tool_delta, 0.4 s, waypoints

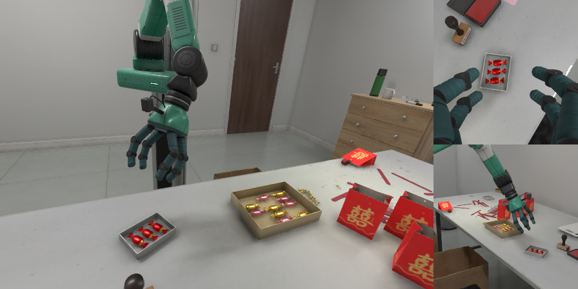R -127 243 412, -27 85 -45, -86 0 52, 69, tips 18 -42 147, 18 43 147, -18 43 147, -18 -42 147. Camera 393, 3 39 92, 100 -8 0

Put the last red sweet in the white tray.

R495519476499500500501t500501500i500500500m500500500r500500500
